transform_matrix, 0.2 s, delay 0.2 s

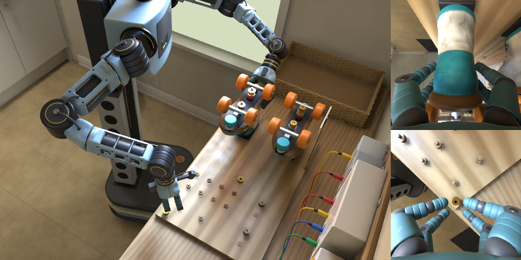R 248 -499 85, 7 4 -100, 48 -87 0, 22, tips 19 -19 109, 19 19 109, -19 21 131, -19 -21 131. L 466 -52 155, -28 -77 -57, 94 -34 0, 66, tips 19 41 131, 19 -41 131, -19 -42 131, -19 42 131. Base. Camera 418 -1084 1118, -11 65 -75, 98 19 2
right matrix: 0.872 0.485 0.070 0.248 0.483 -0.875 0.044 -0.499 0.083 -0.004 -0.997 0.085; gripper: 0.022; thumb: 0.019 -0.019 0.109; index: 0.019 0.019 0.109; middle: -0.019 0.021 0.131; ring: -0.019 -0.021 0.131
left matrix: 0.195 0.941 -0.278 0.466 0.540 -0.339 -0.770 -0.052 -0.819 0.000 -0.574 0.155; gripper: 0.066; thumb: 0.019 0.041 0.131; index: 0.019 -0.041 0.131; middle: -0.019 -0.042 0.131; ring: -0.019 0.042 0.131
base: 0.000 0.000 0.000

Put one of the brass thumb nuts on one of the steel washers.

right matrix: 0.864 0.498 0.071 0.248 0.496 -0.867 0.046 -0.499 0.084 -0.005 -0.996 0.083; ring: -0.019 -0.020 0.131
left matrix: 0.195 0.941 -0.277 0.466 0.539 -0.339 -0.771 -0.052 -0.819 0.001 -0.574 0.155; gripper: 0.052; thumb: 0.019 0.013 0.125; index: 0.020 0.002 0.118; middle: -0.018 0.001 0.118; ring: -0.017 -0.001 0.119
